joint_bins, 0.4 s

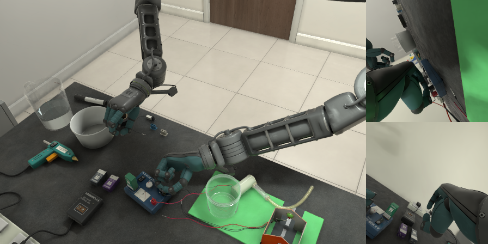R joints -1 57 -39 108 -56 -38 109, 532 -309 125, 67 0 -74, 74 1 67, 5, tips 18 32 106, 18 61 108, 6 43 74, -10 40 66. L joints 46 4 -99 58 -67 -27 45, 581 -145 47, 97 -10 -23, 12 99 9, 0, tips 18 -40 106, 19 -50 108, 7 -44 67, -10 -42 60. Torso joints 412. Base. Camera 902 185 740, -57 -42 -70, -53 84 -7

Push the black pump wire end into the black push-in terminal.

128 128 128 128 128 128 128 14 128 128 128 128 128 128 128 128 128 128 128 128 129 129 129 130 131 128 124 0 127 134 131 127 121 131 128 128 129 128 129 130 128 128 128 128
